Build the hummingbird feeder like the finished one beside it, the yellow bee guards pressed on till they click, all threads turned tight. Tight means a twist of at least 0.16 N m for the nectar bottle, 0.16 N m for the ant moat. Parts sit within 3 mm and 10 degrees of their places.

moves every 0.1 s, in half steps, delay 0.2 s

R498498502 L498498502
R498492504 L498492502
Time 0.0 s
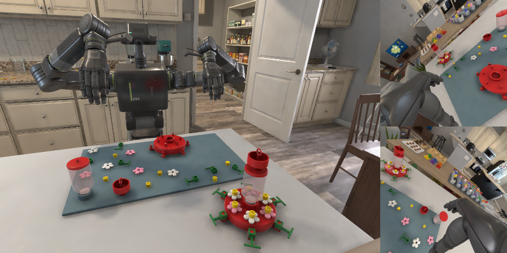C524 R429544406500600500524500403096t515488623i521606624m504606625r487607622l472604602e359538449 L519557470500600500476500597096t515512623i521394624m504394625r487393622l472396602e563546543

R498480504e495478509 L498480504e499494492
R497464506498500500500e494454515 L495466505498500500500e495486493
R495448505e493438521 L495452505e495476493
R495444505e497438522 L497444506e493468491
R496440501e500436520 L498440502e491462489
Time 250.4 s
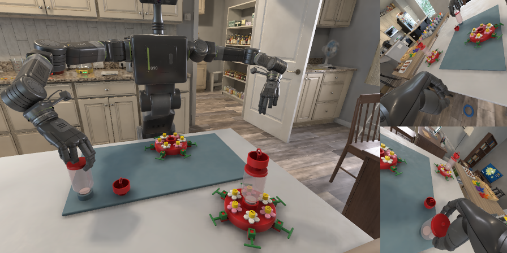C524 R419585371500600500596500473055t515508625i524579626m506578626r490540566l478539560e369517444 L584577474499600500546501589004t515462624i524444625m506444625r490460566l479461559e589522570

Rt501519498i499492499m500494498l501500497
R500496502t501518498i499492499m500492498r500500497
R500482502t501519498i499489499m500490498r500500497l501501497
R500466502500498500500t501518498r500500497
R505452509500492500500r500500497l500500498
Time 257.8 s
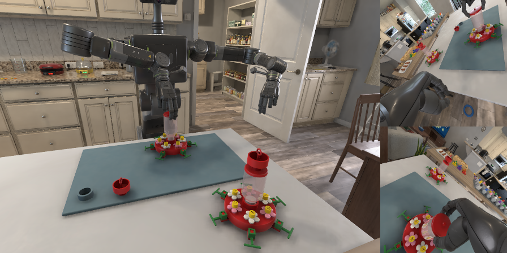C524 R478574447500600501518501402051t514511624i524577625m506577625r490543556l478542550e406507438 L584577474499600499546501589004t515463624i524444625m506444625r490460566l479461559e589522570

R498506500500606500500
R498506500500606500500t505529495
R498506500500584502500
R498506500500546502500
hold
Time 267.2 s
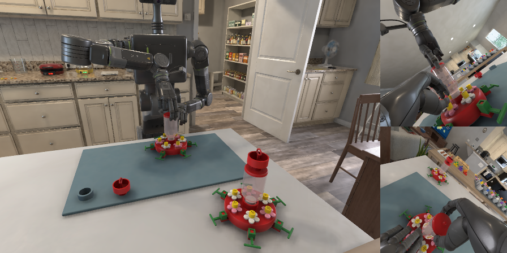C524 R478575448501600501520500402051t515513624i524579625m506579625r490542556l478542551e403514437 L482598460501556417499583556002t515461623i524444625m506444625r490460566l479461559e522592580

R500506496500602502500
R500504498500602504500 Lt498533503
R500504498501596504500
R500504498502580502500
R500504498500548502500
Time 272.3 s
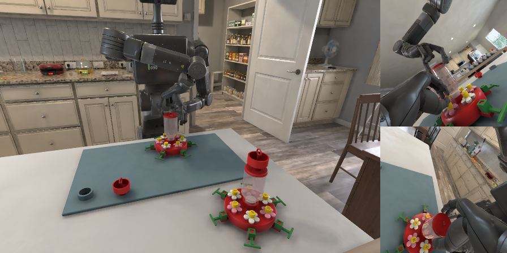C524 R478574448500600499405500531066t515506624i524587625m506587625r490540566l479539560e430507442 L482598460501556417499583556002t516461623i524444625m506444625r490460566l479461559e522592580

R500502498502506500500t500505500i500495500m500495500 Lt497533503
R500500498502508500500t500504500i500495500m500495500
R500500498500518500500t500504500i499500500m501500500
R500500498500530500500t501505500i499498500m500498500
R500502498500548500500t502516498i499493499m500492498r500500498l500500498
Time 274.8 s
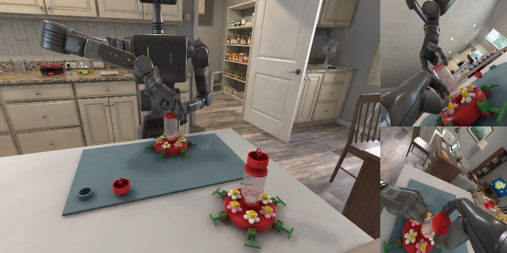C524 R478576448498600498594501465051t516514624i524580625m507580625r490542556l478542551e382505441 L482598460501556417499583556002t516460623i524444625m506444625r490460566l479461559e522592580

R503504494500608500500
R502506496498604502500 Lt498532504
R500504496498604504500
R500504496500604504500 Lt499532504
R501504494500604504500 Lt499531503
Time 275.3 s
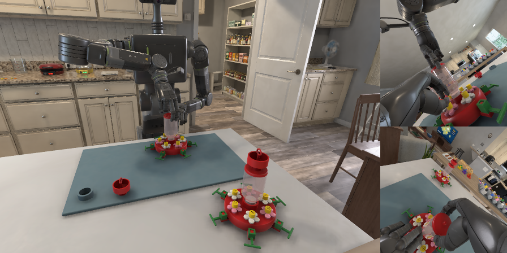C524 R478576448501600501528500404051t515514624i524579625m506580625r490542556l478542551e400513437 L482598460501556417499583556002t515461623i524444625m506444625r490460566l479461559e522592580

R500504496500604502500
R499504496500604502500
R499504496500598502500 Lt498532503
R498504498502586502500
R500502498502560502500 Lt498531504
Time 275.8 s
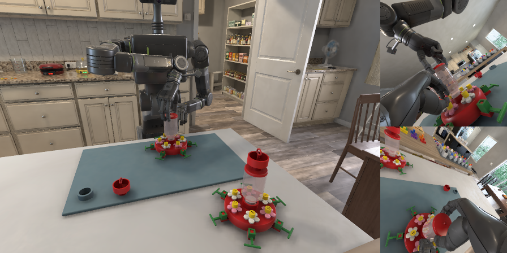C524 R478576448501600500446501416051t514514624i524579625m506580625r490542556l478542551e420520439 L482598460501556417499583556002t516460623i524444625m506444625r490460566l479461559e522592580

R500502498502530502500
Lt498530504
hold
Rt504529494r500501500l500500499 Lt498529504
Rt503520497i499491499m499491498e500488500
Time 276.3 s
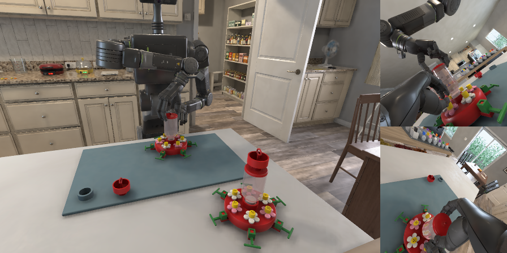C524 R478576448500600500425500434051t514514624i524579625m506580625r490542556l478542551e425516440 L482598460501556417499583556002t516461623i524444625m506444625r490460566l479461559e522592580

Rt501506500i500497500m500497500r500500499l501500500
R500500496t499499500i500501500m500501500r500499500l500500501e500480500 Lt497529503
Rt499499500i500501500m500501500e500488500
Rt500499500i500502500m500502500
Rt500499500i500502500m500502500 L500516498t497530504
Rt500494500i500506500m500506500r500500502l501500501
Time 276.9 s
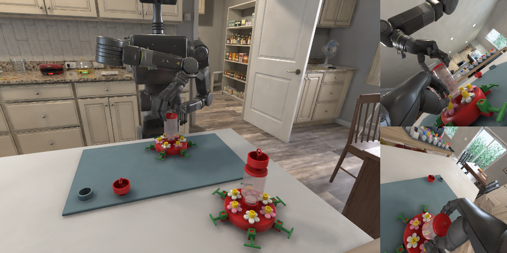C524 R478576448500600500425500433056t514511624i524581625m506582625r490542556l478542552e426513440 L482598460501556417499583556001t516460623i524444625m506444625r490460566l479461559e522592580

Rt501494500r500500504l501498503 Lt497529504
R498500498t501496500m500503500r500499503l501497504
Rt501499500r500499506l501499505
Rt500501500 Lt497528504
R500500498500498500500t500501500r500500504l500500503
R500498498500494500500r500500502 Lt498528504
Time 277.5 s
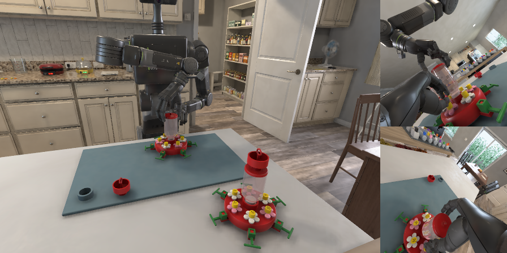C524 R478576448500600500425500433067t515505624i524587625m506587625r490541562l479539557e426513440 L482598460501556417499583556001t515460623i524444625m506444625r490460566l479461559e522592580

R500496498500486500500r500500502
R500494498500472500500l501500501 Lt498527504
R500496496500438500500e472474495
R500498496500406500500
R498500498500386500500e427460489
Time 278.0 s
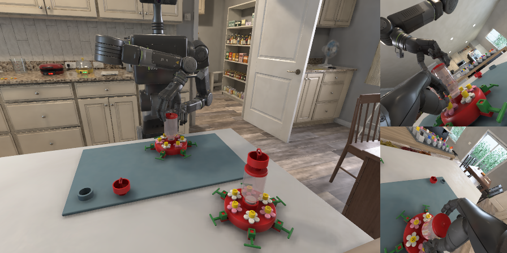C524 R478576448500600500436500424066t515506624i524587625m506587625r490541566l479539559e423510440 L482598460501556417499583556001t515460623i524444625m506444625r490460566l479461559e522592580

R498500498500382500500 Lt498526504
R498500498500382500500e398470493
R500500498502382500500
R500498498502382500500e384482506
R500498496500384498500 Lt498525504
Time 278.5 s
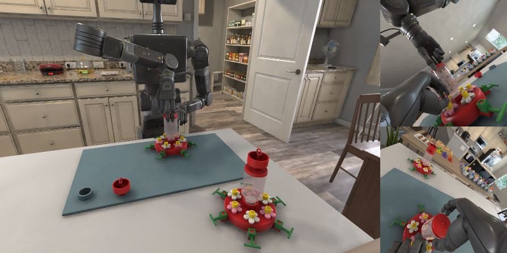C524 R478576448500600500524500403066t515506624i524587625m506587625r490541566l479539559e402503438 L482598460501556417499583556001t515460623i524444625m506444625r490460566l479461559e522592580

R500500496500390498500e411480517
R499502496502398498500
R500500496502412500500
R503496494502428498500
R505498495502440498500
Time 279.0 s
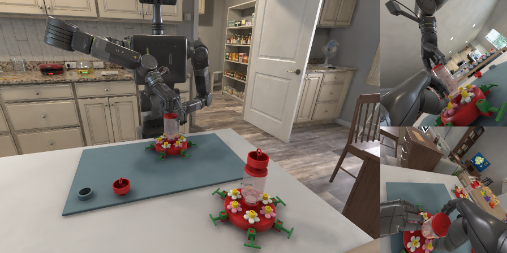C524 R477576448499600500592501461066t515506624i524587625m506587625r490541566l479539559e383497442 L482598460501557418499582557001t515459623i524444625m506444625r490460566l479461559e522593580

R505500495500446498500 Lt499525505
R505500495498442500500e495534491
R502500496500438500500e486578486
R500500498502432500500e486600486
R498504498502428500500e501604488
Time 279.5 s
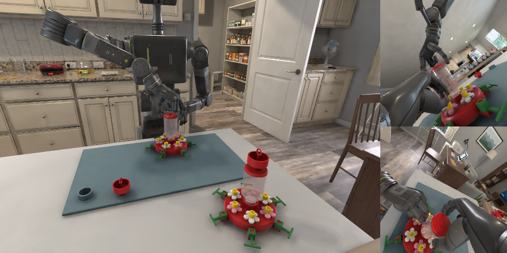C524 R478575448499600499599501511066t515506624i524587625m506587625r490541566l479539559e382500441 L482598460501557417499583556000t515459624i524444625m506444625r490460566l479461559e522592580

R500500498500414500500 Lt499527503
R502502498500398500500
R502500498500388500500 Lt499528503
R502500498500382500500e596518490
R502500498500380500500 Lt498528504
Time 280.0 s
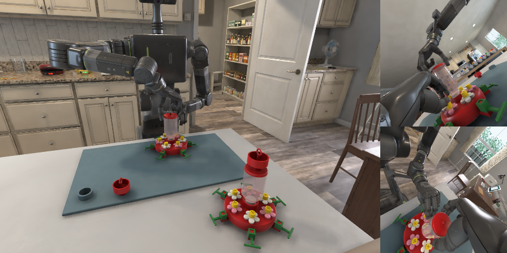C524 R478576448500600500568500573066t515506624i524587625m506587625r490541566l479539559e391519438 L482598460501557418499582557000t515459623i524444625m506444625r490460566l479461559e522592580

R502500498500380500500e613490500 Lt498528504
R500500498498382500500 Lt498529504
R500500496498382502500e601480513
R500500496498382502500e589476517
R500500496498382502500e578458520
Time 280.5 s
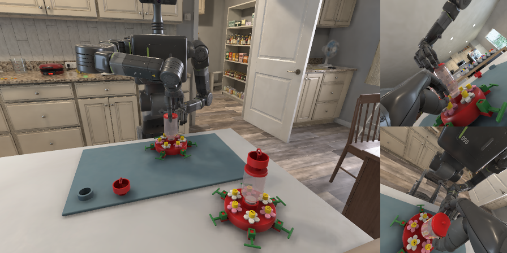C524 R478575448501600500477500597066t515506624i524587625m506587625r490541566l479539559e416518438 L482598460501557418499582557001t515459623i524444625m506444625r490460566l479461559e522592580

R499500496498400502500
R499500496498426502500e537476511
R499500496498458500500
R499500496500482500500
R500498496500496500500 Lt498529504
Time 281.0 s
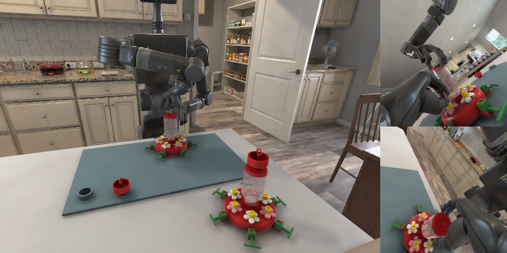C524 R478576448500600500414500550066t515506624i524587625m506587625r490541566l479539559e428512441 L482598460501556417499583556001t516459623i524444625m506444625r490460566l479461559e522593580

Lt498528504
hold
Rt500505500i500494500m500495500
R498500500500504500500
R498500500500506500500t500505500i500494500m500495500
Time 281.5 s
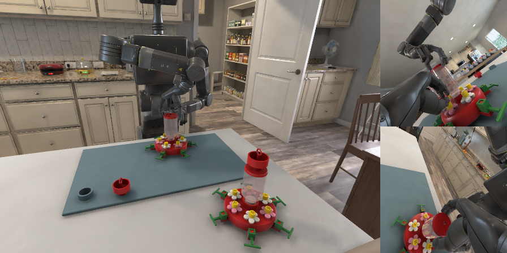C524 R478575448500600500412500547064t515507624i524585625m506586625r490541566l479539559e429512441 L482598460501557417499583556001t516459623i524444625m506444625r490460566l479461559e522593580

R500500500500506500500t500504500i499500500m500495500
R500500498500512500500t500504500m500495500 Lt498527504
R500500498500522500500i499497500m500499500
R500502496500538500500t501514499i500492500m500494499r500500498l500500498
R500504498500556500500t502524496i499487499m500489497r500500497
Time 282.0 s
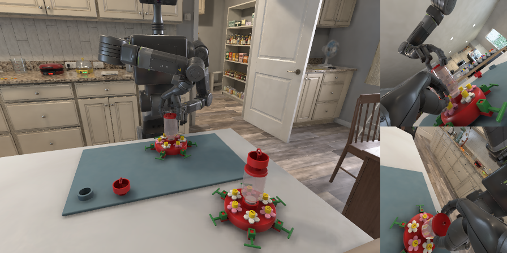C524 R478575448500600500416500555055t515512624i523582625m506582625r490541566l479539559e428513441 L482598460501557418499583556001t515459623i524444625m506444625r490460566l479461559e522593580

R500504498500574498500t502527495i499486498m499486497r500500497l501500497
R500506498500590498500t502528495i499484498m499485497r500500497
R500504498500598500500m499485497r500500497l501501498
R500504498502602500500t502527494m500485497r500500497l500500498
R500504496502604498500r500500497l500500498 Lt498526504
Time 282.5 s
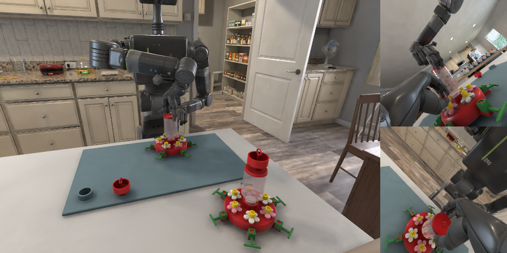C524 R478576448500600499464501593052t515514624i524580625m506580625r490540562l479540556e417517438 L482598460501557418499583557001t515459623i524444625m506444625r490460566l479461559e522593580

R500504496500606498500
R500504496500606500500t503528494r500501497l500501498
R500504498500604500500
R500504496500602498500
R500504496500604498500r500501498l500501498
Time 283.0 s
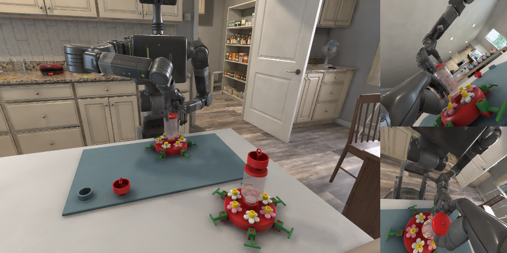C524 R478576448499600499548501588051t515514624i525580625m506580625r490541558l479540553e395519437 L482598460501557417499583556001t515459623i524444625m506444625r490460566l479461559e522593580

R500504496500606498500
R500504496500604500500
R500506496498602500500r499501499
R500506496494596499500
R500506498496598500500 Lt499525505
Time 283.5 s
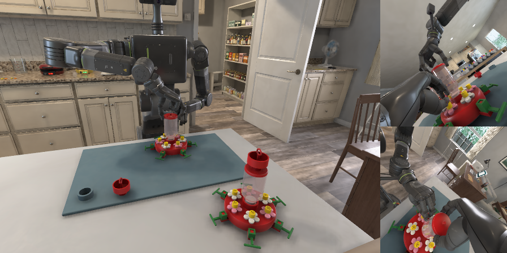C524 R478576448499600500598501521051t516514624i525580625m506580625r490542556l478541551e380512440 L482598460501556417499583556001t515459623i524444625m506444625r490460566l479461559e522593580

R500504498502606498500
R502504498502610498500
R502504496500604498500 Lt499526504
R502504496498594500500 Lt499527503
R502504496498580500500
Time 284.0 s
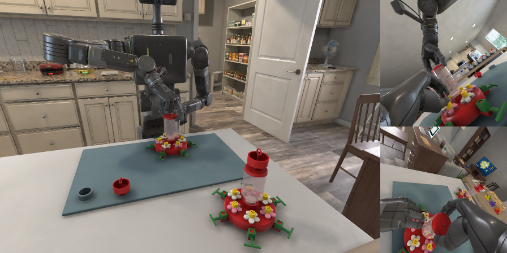C524 R478576448500600501580501440051t515514624i524579625m506580625r490542556l478541551e384513439 L482598460501557418499582557000t515459624i524444625m506444625r490460566l479461559e522593580

R502504496498564500500 Lt499528503
R500506496498552502500
R500504496500546502500 Lt499529504
R500504498500546502500
R500504496500548502500 Lt499529504
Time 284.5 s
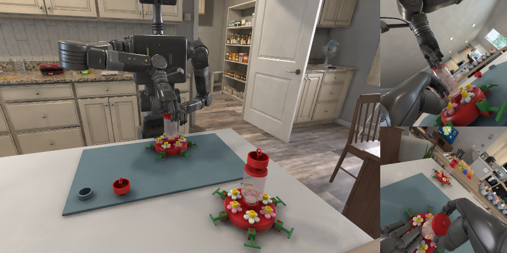C524 R478577448501600501539500408051t515513624i524579625m506580625r490542556l478541551e397517437 L482598460501557417499583556001t515459623i524444625m506444625r490460566l479461559e522593580

R500504498500548502500
R500504496500548502500
R500504498500546502500
R500506496500548502500t506528495i497486498r500501500 Lt499528504
R500504498500548502500
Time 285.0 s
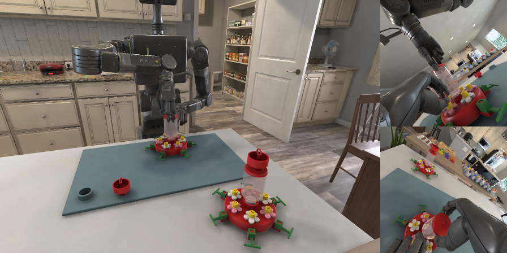C524 R478577448501600501500501400051t512513624i525578625m507580625r490542556l478541551e408521437 L482598460501556417499583556001t515460623i524444625m506444625r490460566l479461559e522593580

R498504498500548502500t508529495
R498504498500540502500 Lt499527504
R498504498500530502500t509529494
R500500498500490500500 L500500498500500500500
Rt513529494 Lt498526505
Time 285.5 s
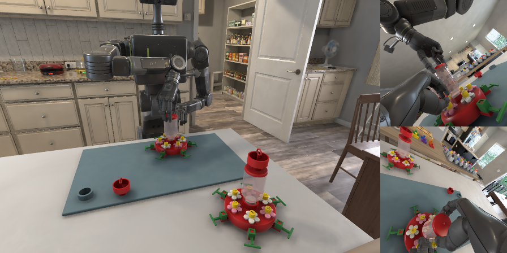C524 R478577448501600500468501405051t510513624i524578625m507580625r490543556l478541551e416525438 L482598460501556417499583556001t516459623i524444625m506444625r490460566l479461559e522593580

R498500498 Lt498525504
Lt498521503
hold
Rt505518498i498492499m500492498 Lt499519503i500498501
Rt501503500i500499500m500498500
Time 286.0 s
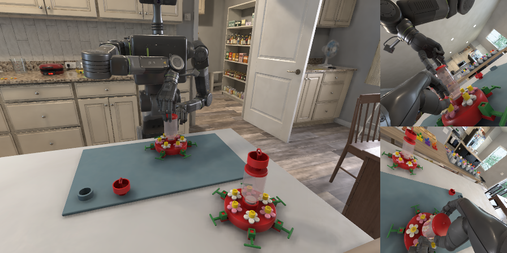C524 R478576448501600501476501403051t514513624i524579626m506580625r490543556l478541551e414524438 L482597459501556417499583556005t515464625i524445625m506444625r490460566l479461559e522593580

R500498496t500499500i500501500m500501500e506486501 Lt499518502
R500494498t501499500i500501500m500501500e504474499
R500484498500502500500t501499500i500502500m500502500e504464499 Lt499518502i501498501
R500466498t501499500i500503500m500502500e500456498
R496454487500496500500t501494500i500506500m500506500r500498502l500499501e488454499 Lt499517503i501497501
R486452464500480500500t501496500m500504500r500499504l500499503 Li501497500
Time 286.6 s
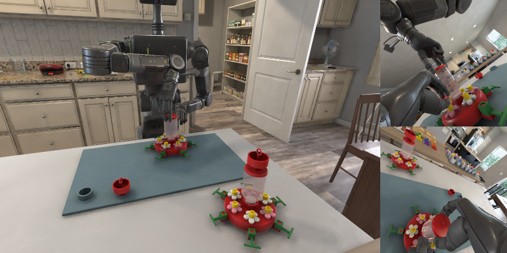C524 R478575448501600501475501403057t514510624i524581626m506582625r490543556l478541551e414518438 L482597459501556417499583556004t515464624i524445625m506444625r490460566l479461559e522593580

R474466436500466500500t501498500i500503500r500497504l501498506
R462492413500456500500r500499506l500500504 Lt498517502i500497500
R456518402500452500500t500501500r500499503l500500502 Lt498516502
R452534395500450500500r500500502l500500502
R454538396500450500500r500500502e393514519
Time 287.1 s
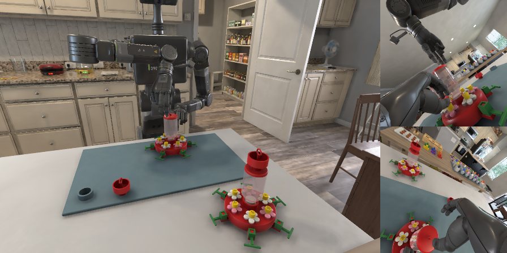C524 R473568435501600501498501400065t515506624i524586626m506587625r490540562l478540556e395512437 L482597460501556417499583556004t515463625i524444625m506444625r490460566l479461559e522593580

R456540396498450500500e407514523
R456540398498450500500r500500502l501500502e418516524 Lt499515502i501497501
R456544398498450500500r500500502e435518522
R456544398500450500500
R456544396500450500500 Li501497502
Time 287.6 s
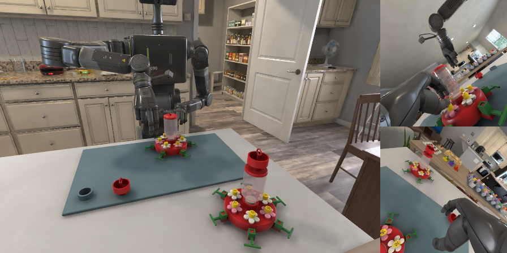C524 R462577411500600501539501408065t515507624i524586626m506587625r490540565l478539559e373516442 L482597460501556417499583556004t515463624i524444625m506444625r490460566l479461559e522593580

R458540398500450498500
R461540405498454498500 Lt499514503
R463540411498456498500
R468542419498460500500 Lt499513503
R472540430498464500500
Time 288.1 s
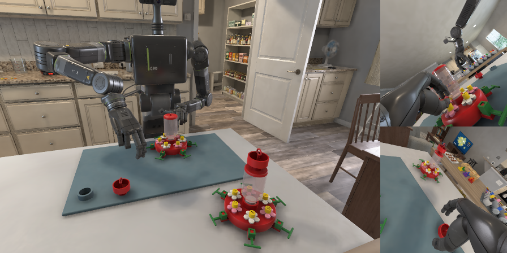C524 R451586387500600501572501431065t515507624i524586626m506587625r490540566l479540559e370520444 L482597460501556417499583556004t515463624i524445626m506444625r490460566l479461559e522593580

R482540453498476500500
R491536475498488500500
R497526492
Lt499513502
Li500496500
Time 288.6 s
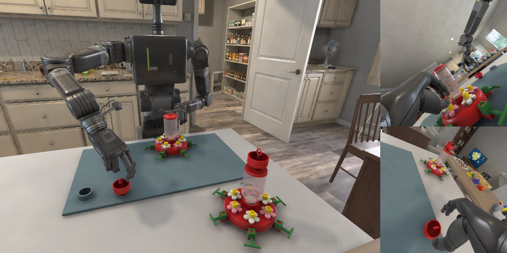C524 R446596375500600500585500447065t515507624i524586626m506587625r490540566l479540559e376529442 L482597460501556417499583556004t515463625i524444626m506444625r490460566l479461559e522593581

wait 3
Li501497501
R502500498
R502508500500498500500
R502524500
R502540500500496500500
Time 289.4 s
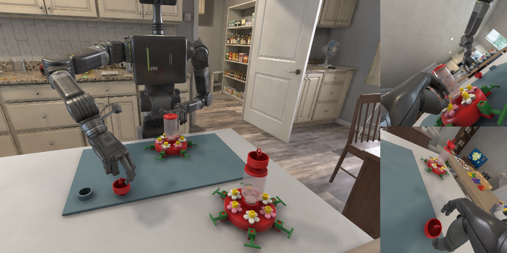C524 R446597375500600500585500447065t515507624i524586626m506587625r490540566l479540559e376530443 L482597460501556417499583556004t515462624i524443625m506444625r490460566l479461559e522593581

R502548500
R504542500e512516501
R502530500 Li501498502
R502514500
R500506500
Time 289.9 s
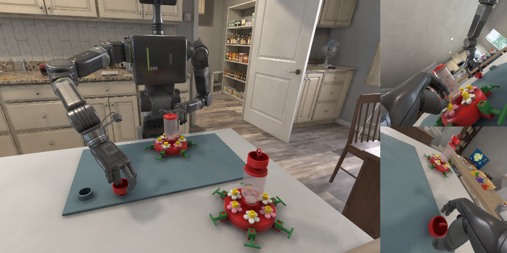C524 R446606375500600500586500449065t515507624i524586626m506587625r490540566l479540559e378534443 L482597460501556417499583556004t515462624i524443625m506444625r490460566l479461559e522593581

R502502500
Li501496501
hold
hold
Li500496500
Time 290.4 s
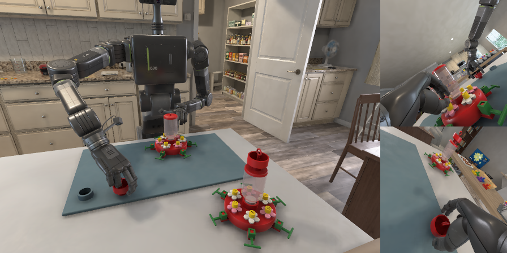C524 R446607375500600500586500449065t515507624i524586626m506587625r490540566l479540559e379535443 L482597460501556417499583556003t515462624i524444625m506444625r490460566l479461559e522593580

R502498500
hold
R502498500
hold
Li501497501
hold
Rt500503500i500498500m500497500
Rt500505500i500496500m500495500
R502500500t500505500i500496500m500495500
Rt500505500i500496500m500495500
Rt500504500i500495500m500495500
Rt500504500i500495500m500495500
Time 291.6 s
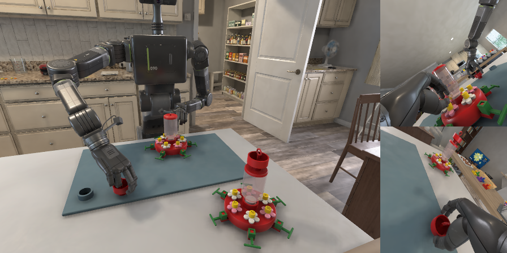C524 R446607375500600500586499449055t515512624i524582626m506581626r490540566l479540559e378535443 L482597460501556417499583556003t515462624i524443625m506444625r490460566l479461559e522593580

Rt500504500i500495500m500495500 Lt500513503
Rt500499500i500494500m500499500
Ri500494500 Li501498501
Rt500505499i500499499m500497499
Rt501514498i499497499m500494498r500500498l500500498 Lt499514502
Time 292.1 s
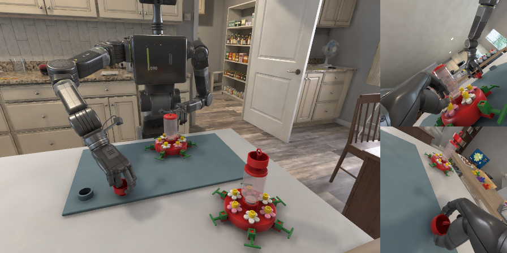C524 R446607375500600500586500449048t515513624i524575626m506577626r490540566l479540559e378535443 L482597460501556417499583556003t515462624i524443625m506444625r490460566l479461559e522593580

Rt501520497i499494499m500491498r500500497 Lt499514502i500498501
R502496500i499492499r500500497l501500497
R502484502500498500500i499491499m500490498r500500497
R505470507500492500500r500500497l501501498 Li500498500
R510456519500476500500r500500497l500500498
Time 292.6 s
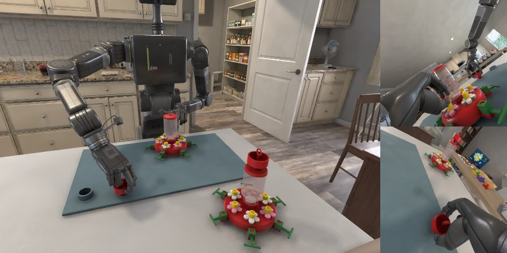C524 R446607376500600500586500449045t515516624i524576625m506576625r490540562l479540556e378534443 L482597459501556417499583556003t515462624i524444626m506444625r490460566l479461559e522593580

R518452536500458500500t501518497r500500497l500500498
R524450553500444500500
R530450566500434500500r500501497l500501498
R534450571500432500500e507486495
R535452575502430500500e515484492
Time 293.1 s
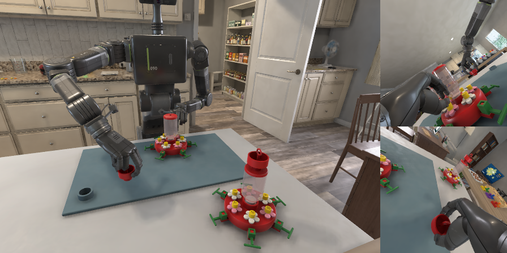C524 R450596385500600499598499482045t515516624i524575626m506575625r490540558l479540553e376532443 L482597459501556417499583556003t515462624i524443625m506444625r490460566l479461559e522593580

R535454575502430502500r500501499l500501498e521484491
R535456577502428502500e525486491
R535456577502430500500
R535456577502430500500r499502499
R535456575500430500500
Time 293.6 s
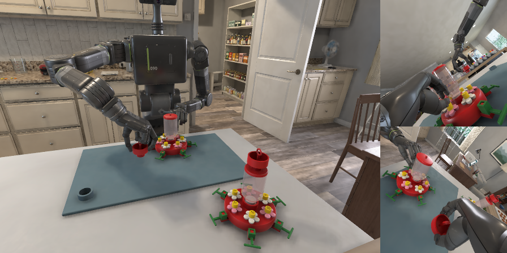C524 R458585403500600500592500540045t515516624i524575626m506575625r490542556l478542551e380528441 L482597459501556417499583556003t515462624i524443625m506444625r490460566l479461559e522593580

R535456575500430500500
R533456573502432500500e548478488
R533456573502432502500
R533456575502430502500 Lt499514503
R533456575500430500500 Li501499501
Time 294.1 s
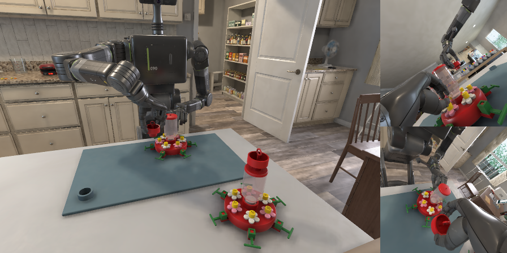C524 R466574421501600500554500584045t515516624i524575626m506575625r490543556l478542551e391524438 L482597459501556417499583556003t515462624i524443625m506444625r490460566l479461559e522593580

R533456577500430500500
R533458575500432500500e563476498
R533462573502436502500e566476500 Li500499500
R530468566502440502500e560478503
R523482555502454502500 Lt498514502
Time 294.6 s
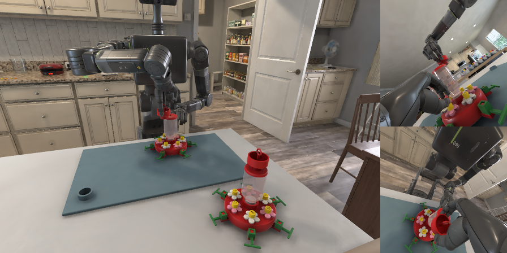C524 R474564440501600500500500600045t515516624i524575626m506575625r490543556l478542551e406519437 L482597459501556417499583556003t516462624i524444626m506444625r490460566l479461559e522593580

R519492543500470500500
R511502526500486500500
R505508511
hold
R500504498 Li500499500
